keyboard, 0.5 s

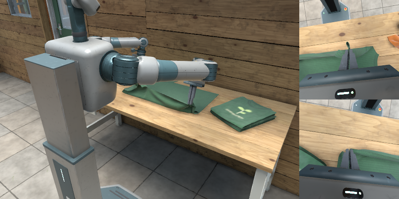R 245 759 1367, -18 95 -24, -80 0 59, 4. L -110 681 1631, -18 95 -25, -80 0 59, 5. Base. Camera 1648, -1 47 88, 100 3 0

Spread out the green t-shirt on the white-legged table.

R> z2 L> z2
